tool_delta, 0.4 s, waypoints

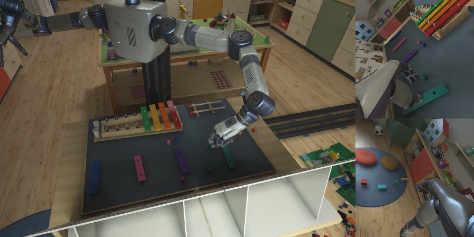R -736 468 935, 0 100 0, -48 0 -88, 96, tips 15 -12 123, 21 106 124, 4 106 125, -13 107 122, -28 104 102. L 170 659 600, 0 100 0, 99 0 14, 33, tips 15 -23 124, 24 -71 125, 6 -71 125, -10 -40 66, -22 -40 59. Base. Camera 720, 0 66 75, 100 0 0

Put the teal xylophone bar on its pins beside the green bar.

R500500500 L483524524499499501501t500500500i500500500m500500500r500500500l500500500 B500500500
